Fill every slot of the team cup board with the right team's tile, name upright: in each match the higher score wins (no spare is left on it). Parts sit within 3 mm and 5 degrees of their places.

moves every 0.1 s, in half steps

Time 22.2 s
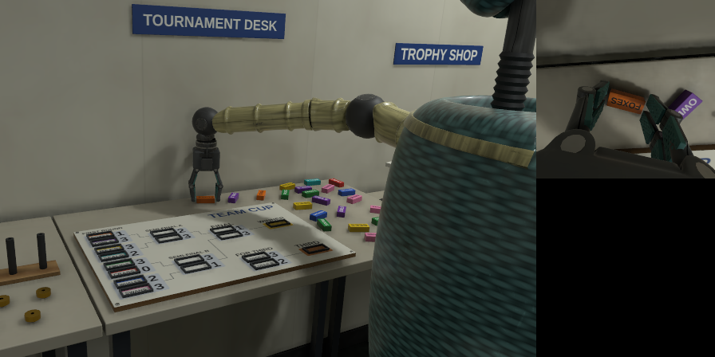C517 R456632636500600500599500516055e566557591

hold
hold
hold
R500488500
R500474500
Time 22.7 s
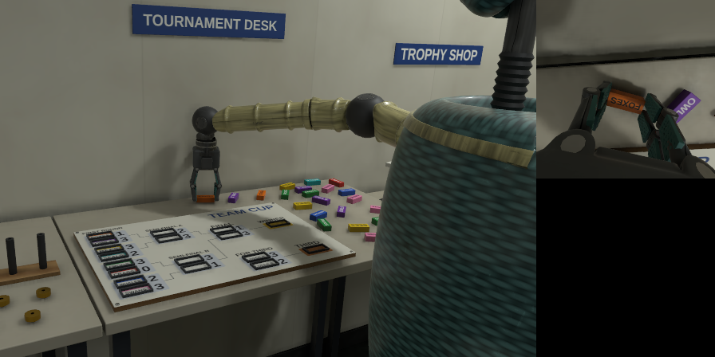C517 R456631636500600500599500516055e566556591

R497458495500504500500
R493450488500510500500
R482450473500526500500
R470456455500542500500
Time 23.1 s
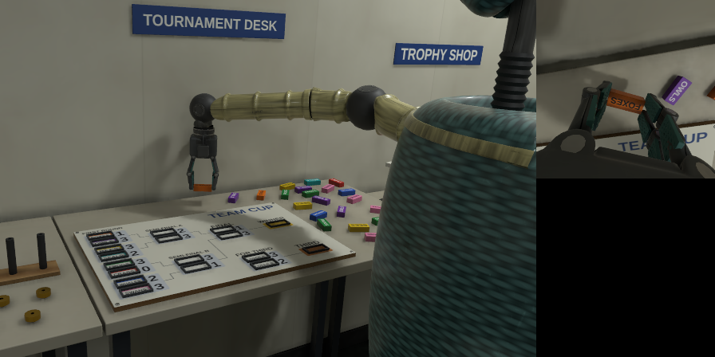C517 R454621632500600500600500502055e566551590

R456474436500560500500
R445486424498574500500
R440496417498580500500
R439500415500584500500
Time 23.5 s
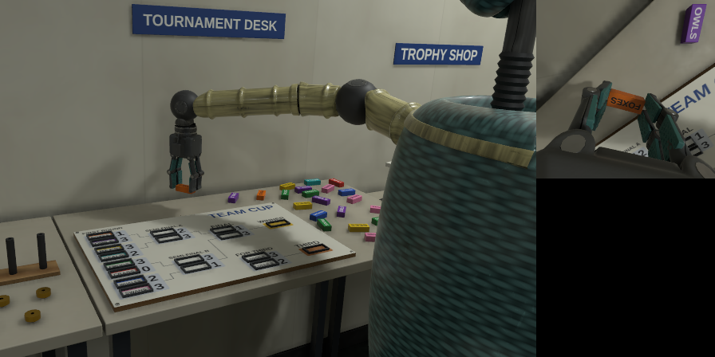C517 R442618616501600500586499449055e558547585

R441500415500584502500
R441498415500584502500
R441498415500584500500
R439498415500586500500
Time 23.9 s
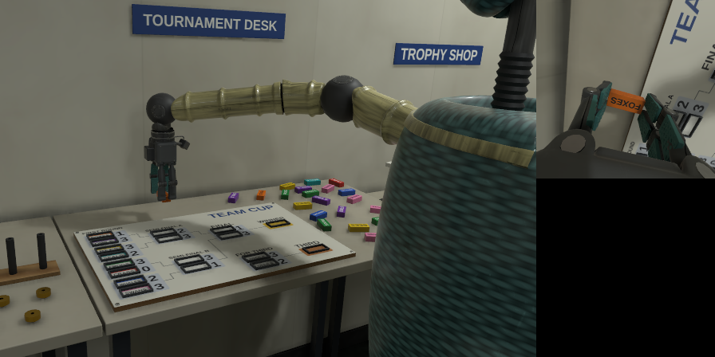C517 R429618597500600500539500408055e547545578

R439500415500586500500
R441500415500584502500
R441500415500584502500
R440500417500584500500
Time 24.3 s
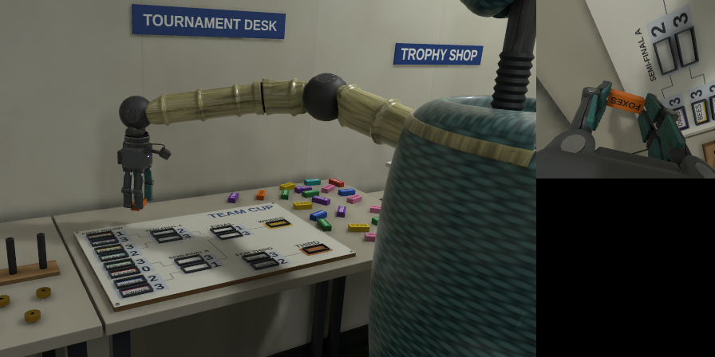C517 R417618581500600500484500401055e535543569

R441502415500584500500
R441506415500584500500
R447508423500578502500
R453512433500568502500
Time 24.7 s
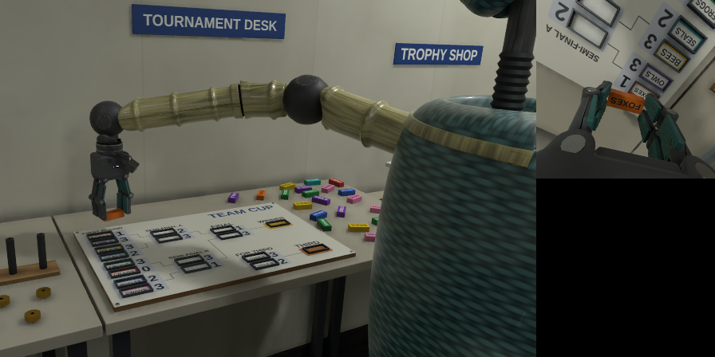C517 R404619564500600500430500429055e522543556

R465514452500550500500
R479514468500532500500
R489514485500516500500
R497510495
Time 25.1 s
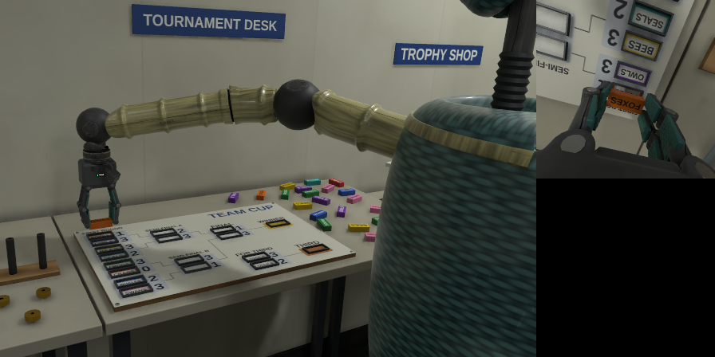C517 R399622556500600500413500450055e517545550

R500506500
hold
hold
hold
R500500500
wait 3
R500510498
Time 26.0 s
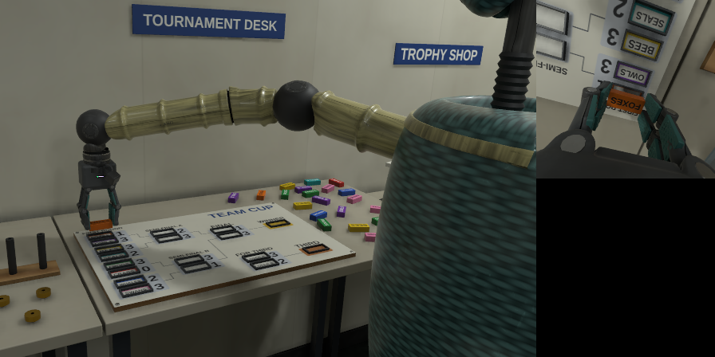C517 R399623556500600500413500450055e517546550

R500522498
R500526498
R500520500
R500514500
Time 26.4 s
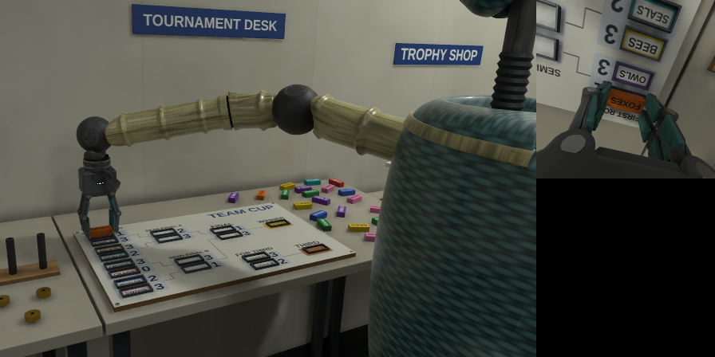C517 R399628556500600500413500450055e516548550

R500510500
R502504500502502500500
hold
R500502500500500500500
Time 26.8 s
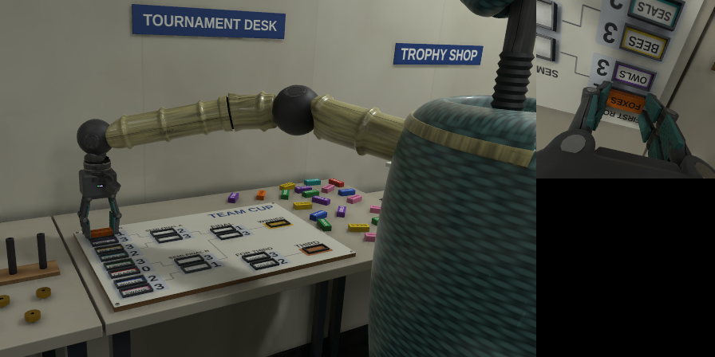C517 R399629556500600501413500451055e516549550

R500502500
hold
R500502498500500500515
hold
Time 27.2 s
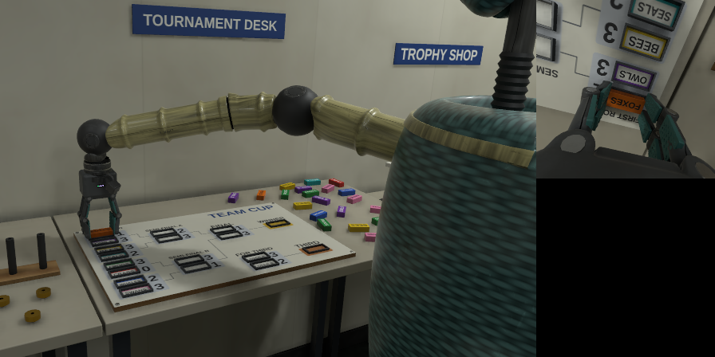C517 R399629556500600500413500451061e516549550

hold
hold
hold
hold
R500490500
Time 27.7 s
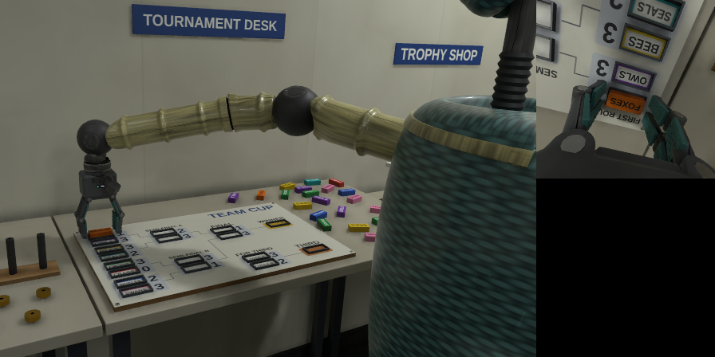C517 R399629556500600500413500451070e516549550

R500480500
R503468503
R507464506500498500500
R519470521500494500500
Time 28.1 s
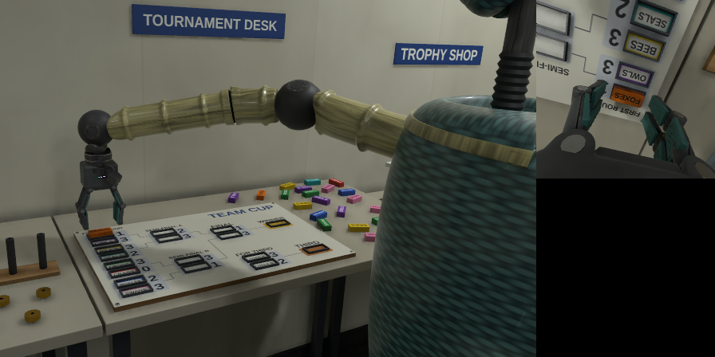C517 R400623557500600500413500450070e518546551

R534480539500488500500
R553490561500482500500
R569496579500478500500
R581498590500476500500
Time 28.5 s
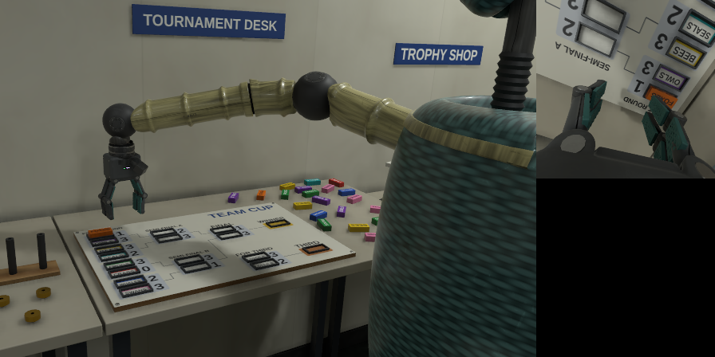C517 R412621571500600500421500438070e528542562

R586498593500474500500
R586498593498472500500
R584500593498472500500
R584500595500472498500
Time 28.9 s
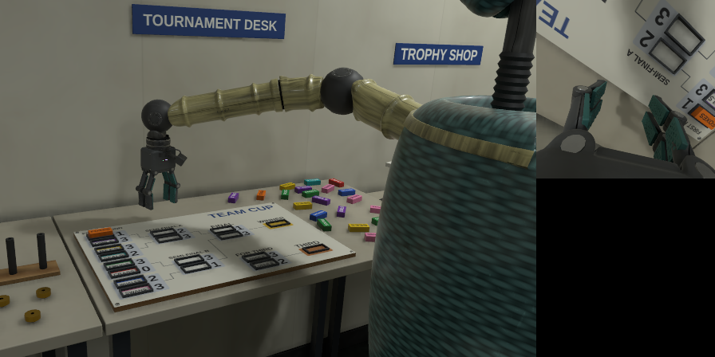C517 R429621589499600500434499425070e546540577

R586500595500472498500
R586498593500474498500
R586498595500474500500
R584500595500472500500
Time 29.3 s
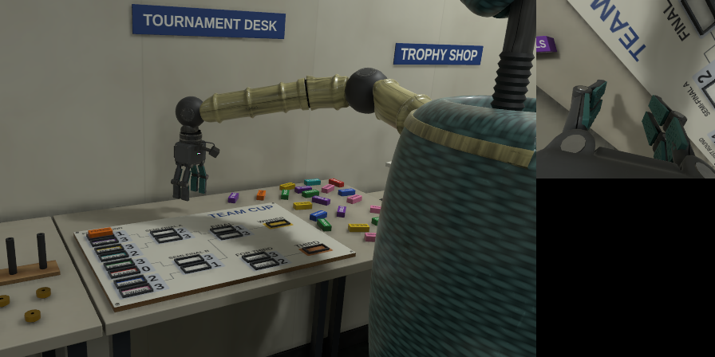C517 R450621612499600500453500412070e563540587

R584500595500472498500
R584502593500474498500
R584504593500474500500
R578508585500476500500
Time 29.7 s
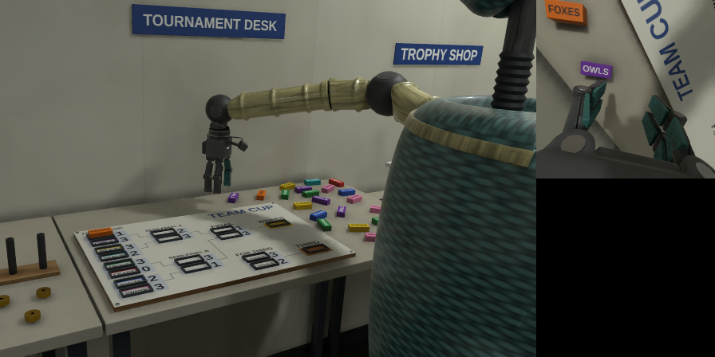C517 R469622633499600500472500404070e579542594

R568512575500478498500
R549514553500484498500
R529512534502490500500
R513510516
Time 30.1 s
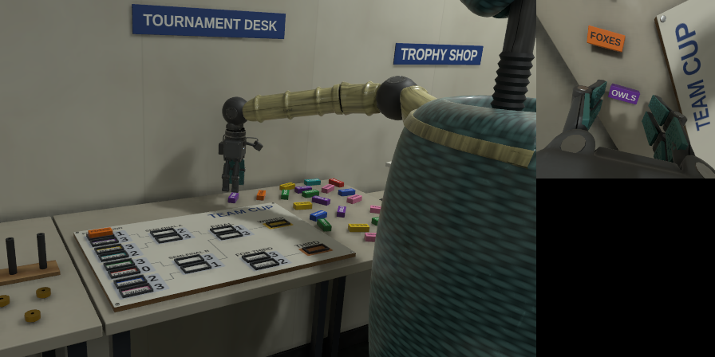C517 R478625643499600500483500401070e586545596

R505508505
R500506500500500498500
hold
hold
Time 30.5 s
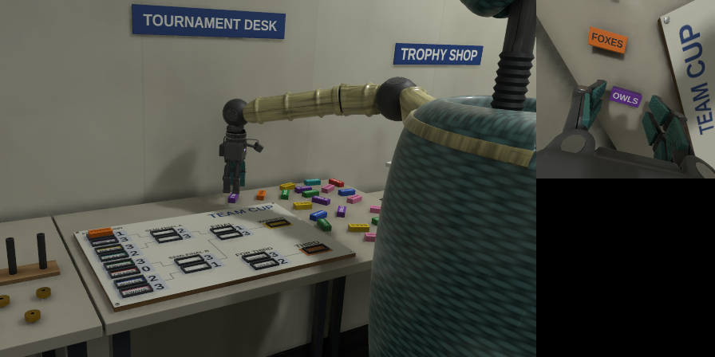C517 R478626644500600500483500401070e586545597

hold
R498512500
R498524500
R499530498
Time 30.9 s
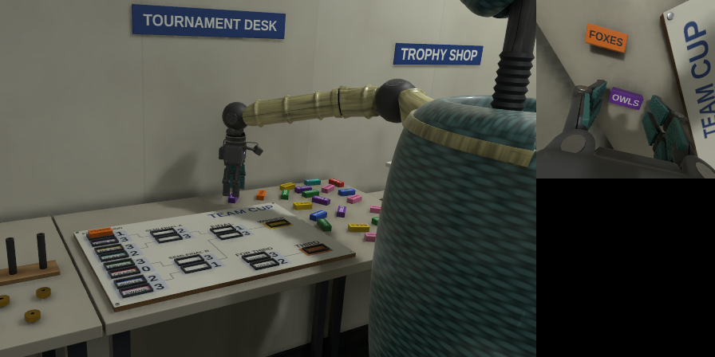C517 R478628644500600500483500401070e586547597

R500524498
R500516498
R500510500
hold
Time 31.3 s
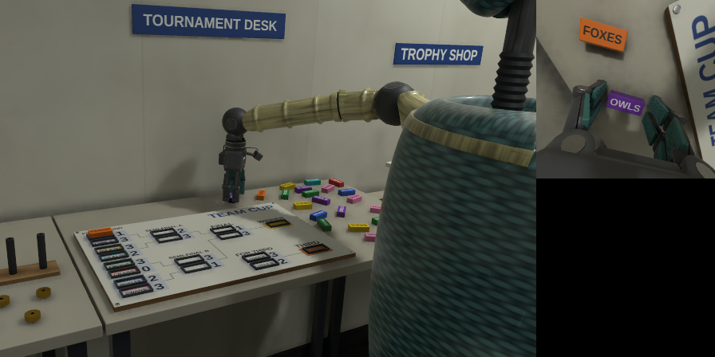C517 R478633643500600500483500401070e585549597

hold
R498498500500500500474
hold
R500500498
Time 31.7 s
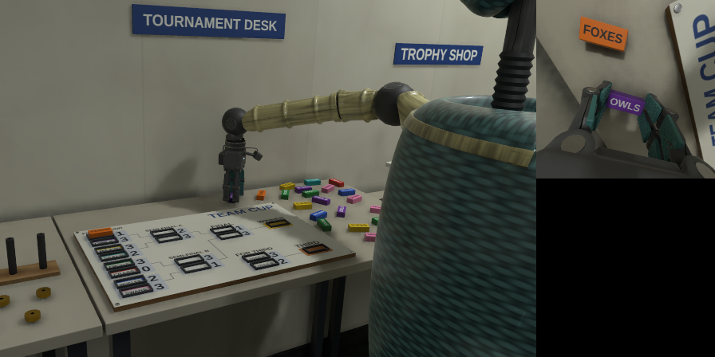C517 R478633644500600500483500401055e585549597

hold
hold
hold
R498488500
R498474500
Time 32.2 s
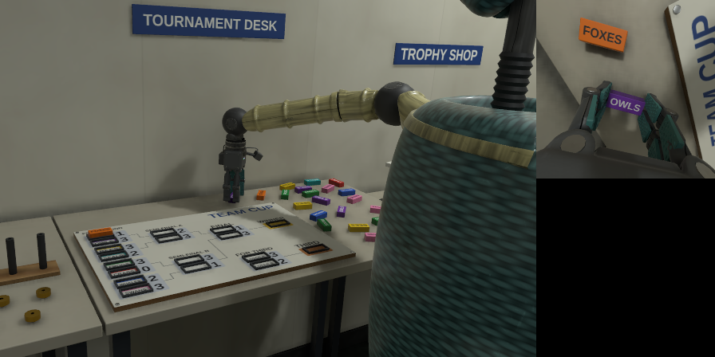C517 R478633643500600500483500401055e585548597

R495458495500498500500
R491450485500492500500
R476448465500478500500
R460454447500464500500
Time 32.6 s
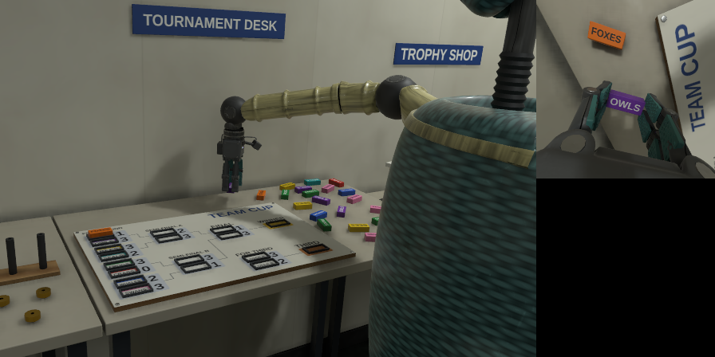C517 R476622640500600500491500400055e585543596

R443470424500450500500
R430488408500440500500
R424496401500436500500
R422498398500434500500
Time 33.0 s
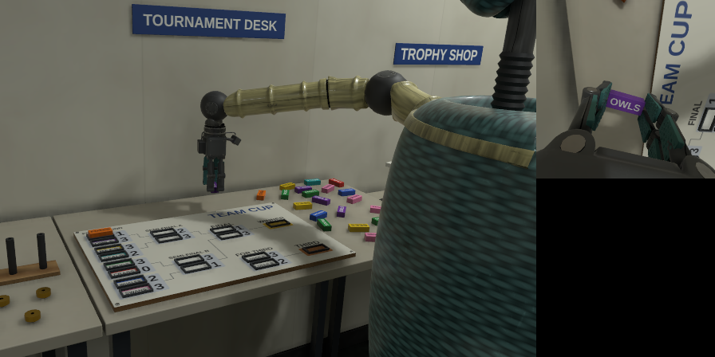C517 R461618622500600500533500406055e576541593

R424500399500432500500
R423500396498432500500
R423500396498432500500
R422500398500432500500
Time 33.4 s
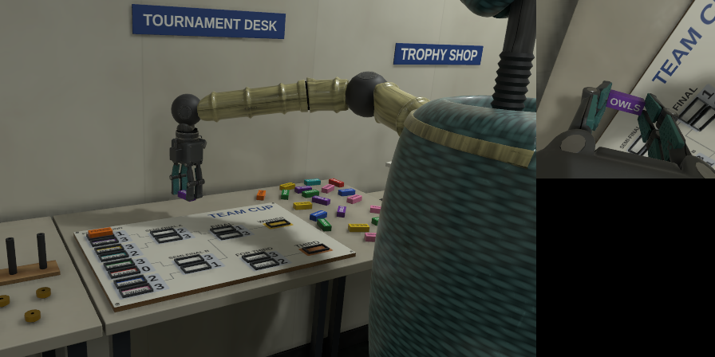C517 R444618600500600500575499434055e562542587

R422498398500432500500
R422498398500432500500
R422500398500434502500
R423502396500434502500
